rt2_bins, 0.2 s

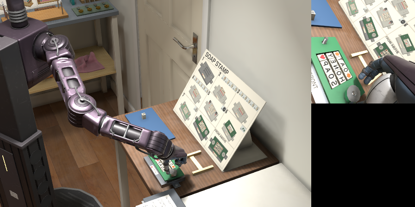R 36 -665 64, 0 -1 -100, 99 -13 0, 41, tips 13 12 104, 20 66 105, 5 66 105, -8 34 56, -18 33 51. Base. Camera -953 -1270 1140, 68 46 -57, 55 -84 -3

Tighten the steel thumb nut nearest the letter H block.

0 128 128 128 128 128 128 124 128 128 128 128 128 128 128 128 128 128 128 128 128 128 128 128 128 128
